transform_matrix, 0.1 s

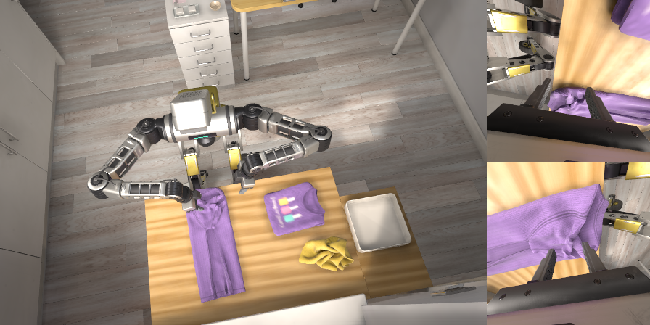R 347 -56 86, -1 31 -95, -100 -5 0, 50. L 293 128 94, 2 -31 -95, 100 5 0, 66. Base. Camera 798 132 1459, -40 2 -91, 14 99 -4
right matrix: 0.044 -0.999 -0.015 0.347 -0.950 -0.046 0.310 -0.056 -0.311 0.000 -0.951 0.086; gripper: 0.050
left matrix: -0.046 0.999 0.018 0.293 0.950 0.049 -0.308 0.128 -0.308 0.003 -0.951 0.094; gripper: 0.066
base: 0.000 0.000 0.000

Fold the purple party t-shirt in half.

right matrix: 0.046 -0.999 -0.018 0.328 -0.950 -0.049 0.310 -0.076 -0.310 0.003 -0.951 0.084
left matrix: -0.047 0.999 0.016 0.294 0.950 0.049 -0.309 0.102 -0.309 0.001 -0.951 0.089
